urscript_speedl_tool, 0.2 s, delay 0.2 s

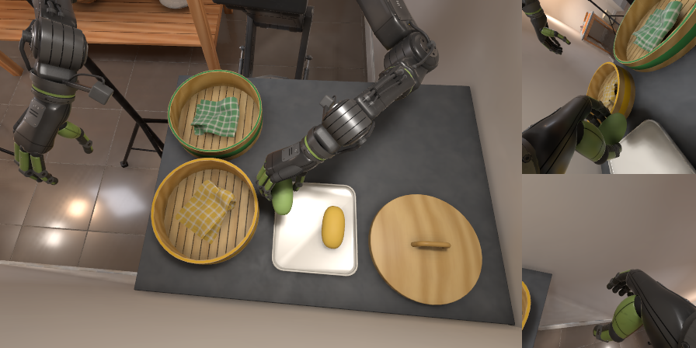R -402 502 204, -13 97 -21, -53 -25 -81, 70, tips 15 4 124, 21 89 125, 4 89 125, -12 90 121, -27 91 109. L 21 624 188, -2 92 -38, 100 0 -5, 45, tips 15 -17 124, 21 -77 125, 4 -77 126, -13 -75 121, -28 -73 109. Base. Camera 742, -4 94 33, 100 4 0

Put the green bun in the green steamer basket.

speedl(in_tool([-0.001, 0.000, 0.001, 0.00, 0.00, 0.00]), a=5) # right
rq_move(70) # right
set_thumb([0.000, 0.000, 0.000]) # right
set_index([0.000, 0.000, 0.000]) # right
set_middle([0.000, 0.000, 0.000]) # right
set_ring([0.000, 0.000, 0.000]) # right
set_little([0.000, 0.000, 0.000]) # right
speedl(in_tool([0.203, -0.168, -0.088, 0.00, 0.00, 0.00]), a=5) # left
rq_move(178) # left
set_thumb([0.000, 0.000, 0.000]) # left
set_index([0.000, 0.000, 0.000]) # left
set_middle([0.000, 0.000, 0.000]) # left
set_ring([0.000, 0.000, 0.000]) # left
set_little([0.000, 0.000, 0.000]) # left
set_base([0.000, 0.000, 0.00])
